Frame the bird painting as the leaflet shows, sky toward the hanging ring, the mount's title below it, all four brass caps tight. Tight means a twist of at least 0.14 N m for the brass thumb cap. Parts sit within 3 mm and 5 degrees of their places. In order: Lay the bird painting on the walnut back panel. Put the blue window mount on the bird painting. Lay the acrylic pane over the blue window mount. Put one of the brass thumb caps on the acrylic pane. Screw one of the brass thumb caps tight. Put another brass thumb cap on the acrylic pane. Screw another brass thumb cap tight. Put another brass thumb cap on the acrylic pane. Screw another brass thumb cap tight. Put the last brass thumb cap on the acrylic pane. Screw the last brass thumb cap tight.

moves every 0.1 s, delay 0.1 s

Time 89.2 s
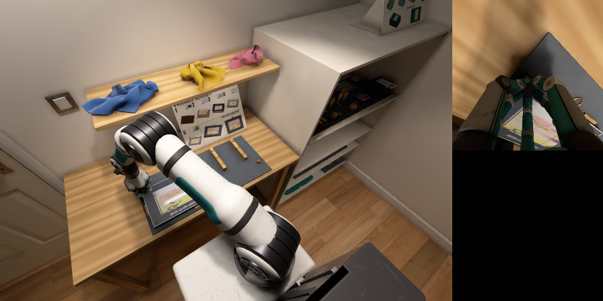C550 R401717365500600500599500511016t500484646i516495646m509513647r491512646l485495647e461582325 E468550

R501499500501542500500
R501499500501521500500
hold
hold
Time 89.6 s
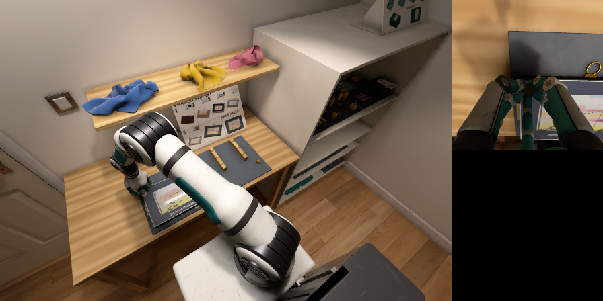C550 R401717365500600500593500463016t500484646i516495646m509513647r491512646l485495647e461582325 E468550

Rt500507497i490502495m494492495r505492495l511502494
R501499500500498500500t500503499i496501498m498497498r502497498l504501498
R501499500500491500500t500499500i501500500m500501500r500501500l499500500
R501499500500483501500
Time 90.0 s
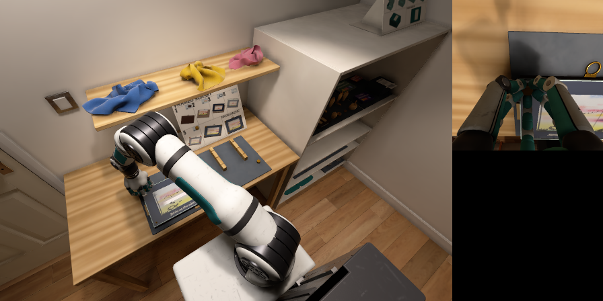C550 R401717365501600500595500469018t500483647i516495647m510514647r490513647l484495647e460582325 E468550

R501499500500468501500m501500500r500500499
R501499500500455500500t500499500i501499500m501500500r500500499l499500500
R501499499500450500500t500497500i502498500m502501500r499502500l498499500
R502499499500448500500t500495500i505498500m504504499r497505500l494498499
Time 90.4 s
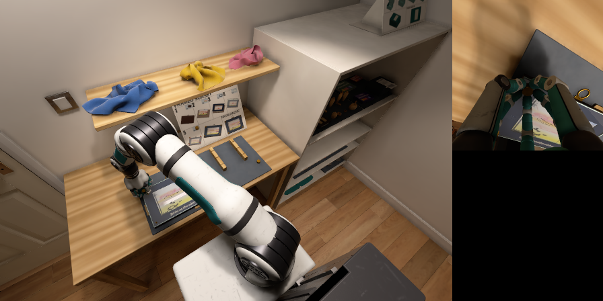C550 R401717365500600500598500519020t500482647i517495647m510515647r489514646l483494648e461582325 E468550

R502499500500448500500
R501499500500448500500m502503500r498503500l496499500
R501499500500448500500l499500500
R501499499500449500500
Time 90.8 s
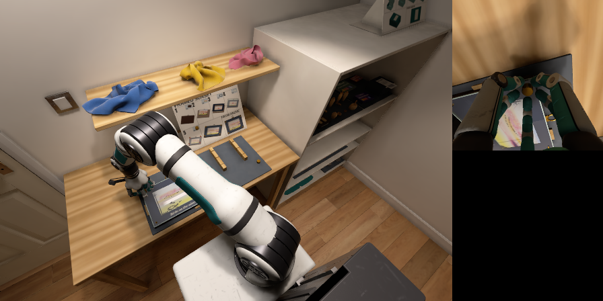C550 R401718365500600500546500589030t500477647i522493647m514518647r486518646l478493647e461582325 E468550

R502499499500449500500
R501498500500448500500
R501498500500448500500
R501499500500449500500
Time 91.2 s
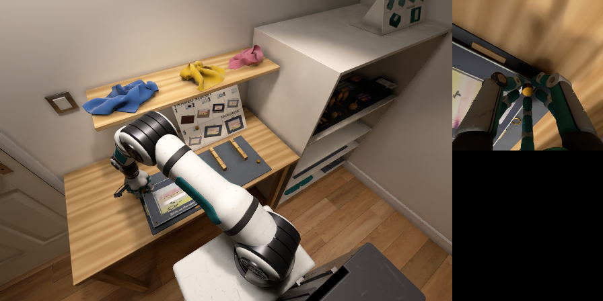C550 R401717365500600500469500595030t500477647i522493647m514519647r486519646l478493647e461582325 E468550

R501499500500449500500
R502499500500448500500
R502499499500448500500
R501499499500448500500
